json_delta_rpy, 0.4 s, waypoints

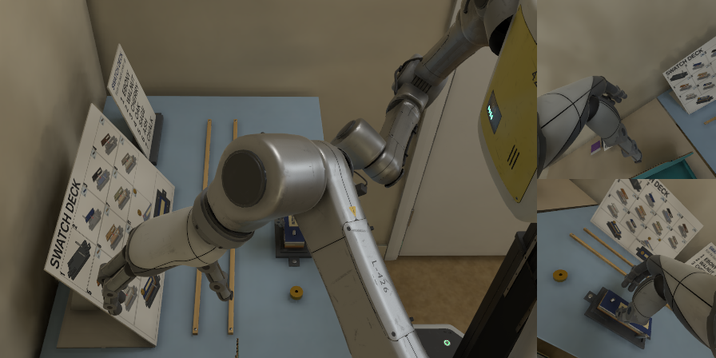R 430 -129 89, 2 0 -100, 100 4 2, 44, tips 14 21 134, 26 81 135, 7 81 135, -11 44 71. L 617 299 479, 0 0 -100, -100 0 0, 104, tips 9 10 133, 25 -112 135, 6 -113 135, -11 -113 131. Base. Camera 527 689 1076, -3 -69 -73, -100 2 2

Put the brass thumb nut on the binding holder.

{"right": {"position": {"x": -3.1, "y": 130.7, "z": -20.7}, "rotation": {"roll": -0.3, "pitch": 1.5, "yaw": 7.1}, "grip": 0.39, "thumb": {"thumb_x": -0.1, "thumb_y": 0.5, "thumb_z": -0.1}, "index": {"index_x": 0.0, "index_y": -1.0, "index_z": 0.0}, "middle": {"middle_x": 0.0, "middle_y": -2.1, "middle_z": 0.2}, "ring": {"ring_x": 0.0, "ring_y": -0.4, "ring_z": -0.3}}, "left": {"position": {"x": 0.4, "y": 1.7, "z": -0.8}, "rotation": {"roll": -0.1, "pitch": 0.0, "yaw": 0.0}}}
